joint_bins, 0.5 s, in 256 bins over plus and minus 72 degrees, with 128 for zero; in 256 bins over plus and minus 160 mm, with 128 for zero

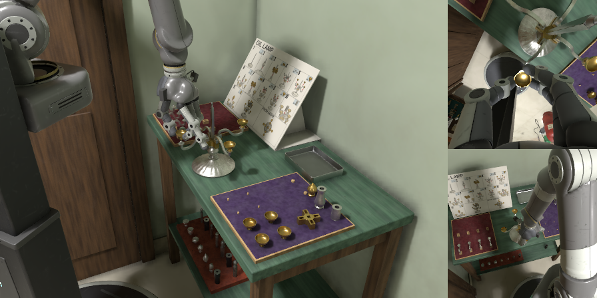R joints 38 31 4 137 -16 13 69, 350 -195 156, 0 0 -100, -9 -100 0, 24, tips 0 -25 176, 30 10 178, 0 22 177, -30 109 169. Torso joints 915. Base. Camera -516 -772 712, 77 38 -51, 44 -90 -1

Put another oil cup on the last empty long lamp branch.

128 129 127 128 128 127 128 15 128 128 128 128 128 128 128 128 128 128 128 128 128 128 128 128
